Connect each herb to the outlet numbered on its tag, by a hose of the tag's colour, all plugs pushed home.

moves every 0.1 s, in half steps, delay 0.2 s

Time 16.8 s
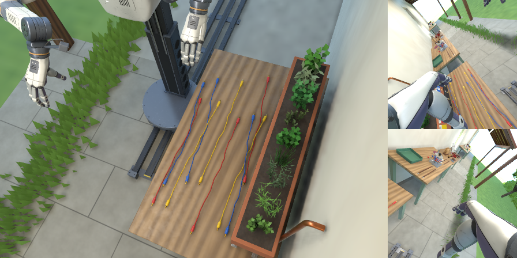C565 R352719391500600500461500408096t515488623i521606624m504606625r487607622l472604602e305689473 L475718425500600500539500592096t515512623i521394624m504394625r487393622l472396602e532686513

hold
B501500502
B502500507
B504500514
B507500521
B510500528
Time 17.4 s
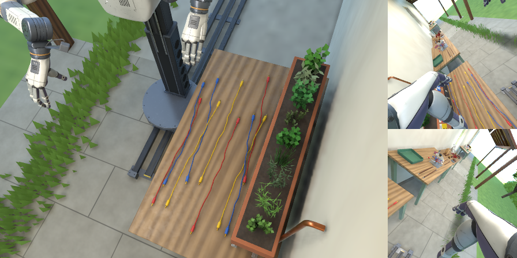C565 R354719390500600500462500407096t515488623i521606624m504606625r487607622l472604602e306689472 L476718426500600500538500593096t515512623i521394624m504394625r487393622l472396602e532686514

B512499534
B515499541
B517499547
B520497553
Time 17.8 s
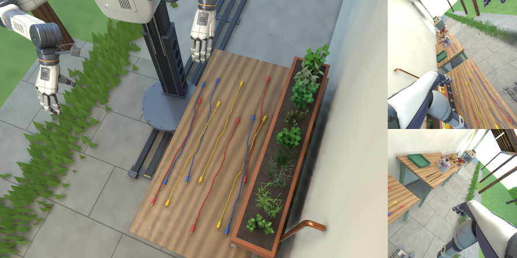C565 R368719380500600500472500404096t515488623i521606624m504606625r487607622l472604602e311689456 L485718429500600500528500596096t515512623i521394624m504394625r487393622l472396602e532686523

B522496558
B525495564
B527494568
B529492571
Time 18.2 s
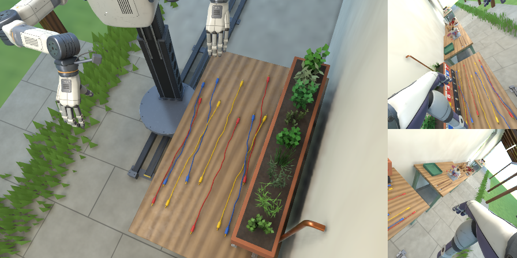C565 R391719368500600500489500401096t515488623i521606624m504606625r487607622l472604602e322689432 L498718436500600500511500599096t515512623i521394624m504394625r487393622l472396602e528686536

B530489576
B532486579
B533484581
B533481583
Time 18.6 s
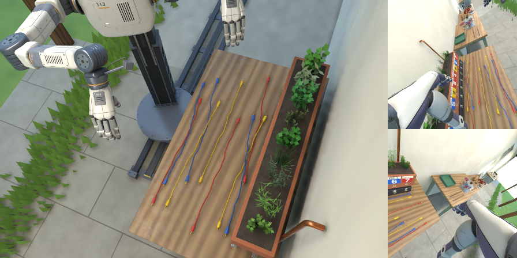C565 R417719357500600500508500400096t515488623i521606624m504606625r487607622l472604602e334689412 L509718445500600500491500600096t515512623i521394624m504394625r487393622l472396602e520686547

B532479584
B532477586
B530474586
B528472585
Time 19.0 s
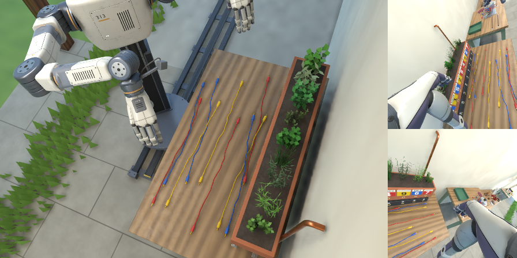C565 R448719352500600500533500406096t515488623i521606624m504606625r487607622l472604602e355689385 L515718460500600500467500594096t515512623i521394624m504394625r487393622l472396602e502686562

B526471585
B523471583
B521471580
B518471578
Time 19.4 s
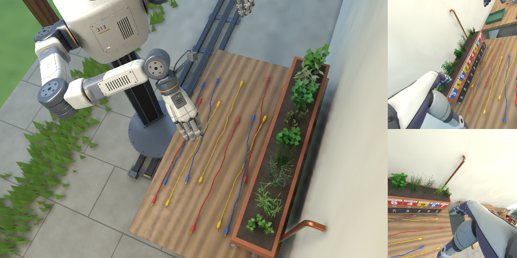C565 R479719357500600500558500419096t515488623i521606624m504606625r487607622l472604602e385689360 L513718479500600500442500581096t515512623i521394624m504394625r487393622l472396602e468686574

B515471576
B512472572
B510474567
B509476563
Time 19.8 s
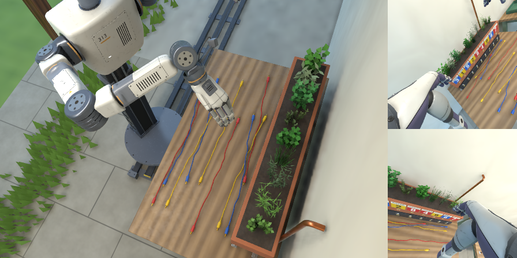C565 R499719369500600500575500434096t515488623i521606624m504606625r487607622l472604602e406689350 L505718496500600500425500566096t515512623i521394624m504394625r487393622l472396602e440686578

B506478558
B504480552
B503483546
B502486540
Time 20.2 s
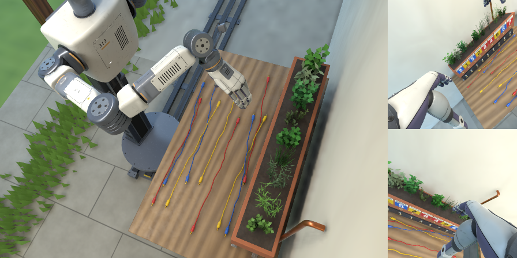C565 R510719382500600500586500448096t515488623i521606624m504606625r487607622l472604602e422689348 L494718508500600500414500552096t515512623i521394624m504394625r487393622l472396602e415686578

B501488535
B501491528
B501493520
B500495513
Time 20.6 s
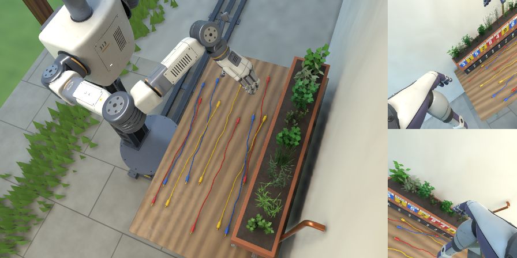C565 R515719392500600500590500457096t515488623i521606624m504606625r487607622l472604602e430689349 L486718516500600500410500543096t515512623i521394624m504394625r487393622l472396602e403686577

B500498506
hold
hold
hold
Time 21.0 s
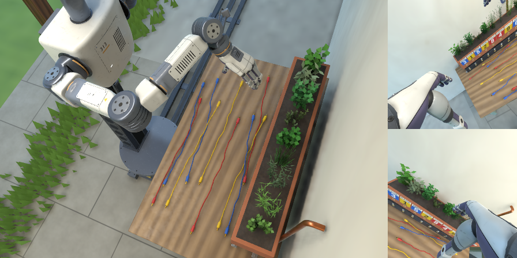C565 R516719395500600500592500460096t515488623i521606624m504606625r487607622l472604602e434689349 L483718518500600500408500540096t515512623i521394624m504394625r487393622l472396602e397686577

hold
hold
hold
R500504500 L500504500
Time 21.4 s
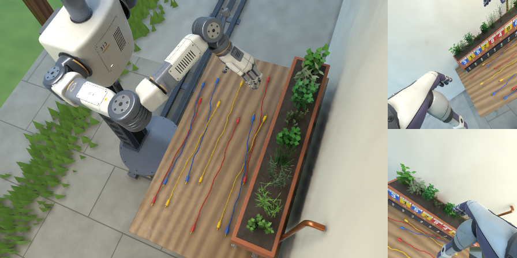C565 R516719395500600500592500460096t515488623i521606624m504606625r487607622l472604602e434689349 L484718518500600500408500540096t515512623i521394624m504394625r487393622l472396602e397686577

R500512500e500512500 L500512500e500512500
R500522500e500522500 L500522500e500524500
R500532500e500534500 L500532500e500534500
R500540500e500538500 L501540501e500538500
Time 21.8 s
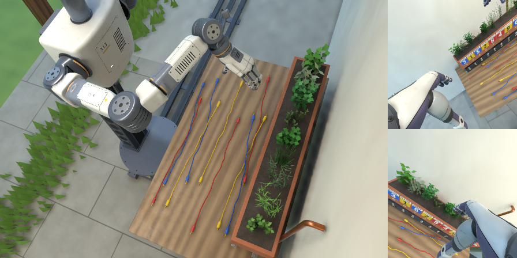C565 R516722395500600500592500460096t515488623i521606624m504606625r487607622l472604602e434691349 L483720518500600500408500540096t515512623i521394624m504394625r487393622l472396602e397688577

R500550500e501546499 L500550500e497544500
R500552500e501548499 L500552500e497544500
R500548500e500544500 L500546500e500542500
R500542500e500540500 L500542500e500542500
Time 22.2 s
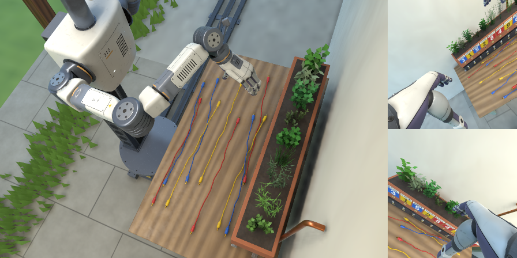C565 R516730395500600500592500460096t515488623i521606624m504606625r487607622l472604602e434698349 L484729518500600500408500540096t515512623i521394624m504394625r487393622l472396602e397694577

R500540500e500540500 L500542500e500542500
R500538500e500542500 L500540500e500542500
R500540500e500542500 L500540500e500542500
R500542500e500542500 L500540500e500542500
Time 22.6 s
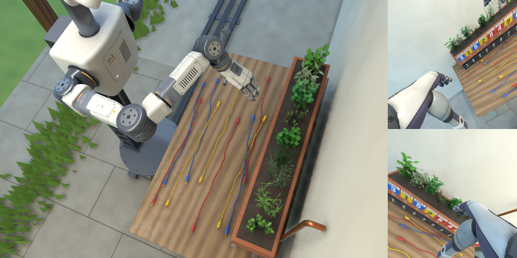C565 R516739395500600500592500460096t515488623i521606624m504606625r487607622l472604602e434707349 L484738518500600500408500540096t515512623i521394624m504394625r487393622l472396602e396703577

R500544500e500542500 L500542500e500542500
R500542500e500542500 L500542500e500542500
R500542500e500542500 L500542500e500542500
R500540500e500542500 L500540500e500542500
